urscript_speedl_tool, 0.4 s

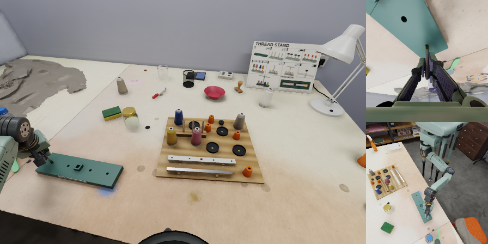R -540 517 381, -33 88 33, -72 -1 -70, 7. Base. Camera 1345, 0 67 74, 100 0 0

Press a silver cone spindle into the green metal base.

speedl(in_tool([0.009, -0.002, 0.016, 0.00, 0.00, 0.00]), a=5)
rq_move(254)
set_base([0.000, 0.000, 0.000])
